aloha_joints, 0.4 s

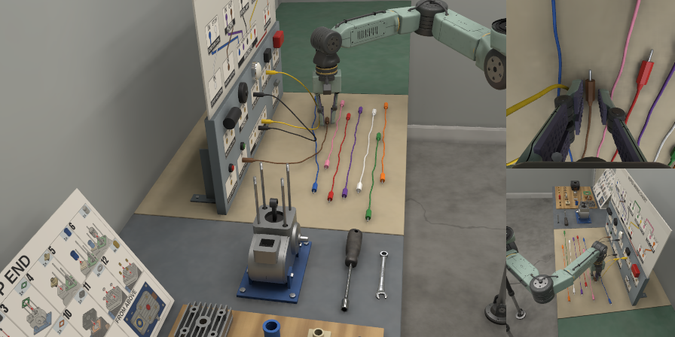R joints 61 96 -89 104 96 -90 125, 718 -81 21, 0 0 -100, -99 -13 0, 20. Torso joints 608. Base. Camera 513 1501 812, 24 -82 -52, -97 -23 -8
[1.072, 1.672, -1.548, 1.810, 1.673, -1.569, 2.178, 0.16, 0.608, 0.000, 0.000, 0.000]

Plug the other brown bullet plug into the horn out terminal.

[1.061, 1.670, -1.548, 1.821, 1.669, -1.568, 2.201, 0.16, 0.608, 0.000, 0.000, 0.000]
